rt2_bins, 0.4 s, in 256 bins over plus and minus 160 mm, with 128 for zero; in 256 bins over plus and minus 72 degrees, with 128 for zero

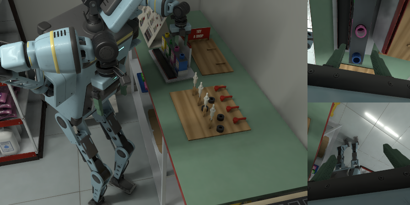R 356 -245 428, 0 0 -100, 0 -100 0, 110. L 167 545 187, -1 1 -100, 69 73 0, 60. Base. Camera 888 -787 1091, -42 62 -67, 83 56 0

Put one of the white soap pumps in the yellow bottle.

0 128 128 128 128 128 128 0 200 69 131 127 128 115 116 128 128 128
